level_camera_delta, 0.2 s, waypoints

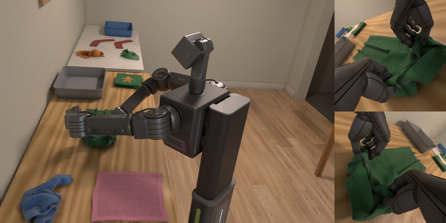R -219 917 1426, 1 100 -5, -48 5 87, 1, tips 14 37 102, 18 51 105, 3 50 104, -10 46 103, -23 47 91. L -332 918 1413, 1 100 -5, -26 -5 -96, 3, tips 15 -36 103, 18 -52 105, 4 -51 105, -11 -48 102, -23 -49 92. Base. Camera 964, 4 46 89, 100 -10 0

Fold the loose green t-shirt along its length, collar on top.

R495445540484500498499t501513493i499489496m500495498r500499500l500499500 L495445540484500498498t500484493i499513496m500505498r500502500l500502500 B500500500
